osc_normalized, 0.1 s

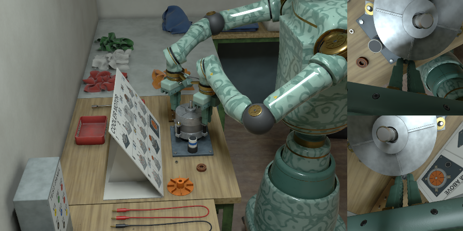R 539 -31 114, 0 1 -100, 71 70 0, 9. L 434 77 115, 1 -1 -100, -72 -70 0, 9. Base. Camera 634 1358 946, -5 -84 -53, -100 7 -1

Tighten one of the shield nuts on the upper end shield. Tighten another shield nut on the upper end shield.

[-0.005, -0.001, 0.000, 0.003, 0.014, -0.294, 0.88, 0.006, 0.002, 0.000, 0.003, -0.002, -0.289, 0.89, 0.000, 0.000, 0.000]
